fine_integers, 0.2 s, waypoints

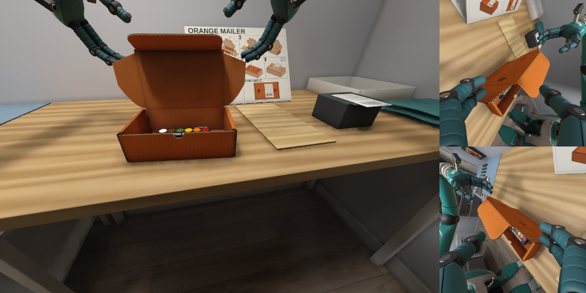R 625 -48 1022, -12 80 -59, 48 -47 -74, 88, tips 0 -53 145, 12 51 147, -12 52 147. L 607 214 1011, -3 -81 -59, -39 -53 75, 87, tips 0 53 146, 12 -51 147, -12 -51 147. Base. Head 0 32. Camera 194 0 998, 85 0 -53, 0 -100 0
62531,-4789,102155,-21159,-6225,-1489,8764,0,-5321,14538,1151,5142,14670,-1152,5163,14703,60682,21411,101124,21564,-4581,1934,8693,0,5280,14581,1152,-5144,14655,-1151,-5102,14702,0,0,0,-6,5574

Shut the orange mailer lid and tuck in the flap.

62722,-4233,101779,-21051,-6260,-1494,8780,0,-5293,14513,1152,5227,14661,-1152,5246,14668,60657,21430,101139,21553,-4581,1937,8715,0,5353,14578,1152,-5139,14646,-1151,-5089,14699,12,-1,0,-5,5572
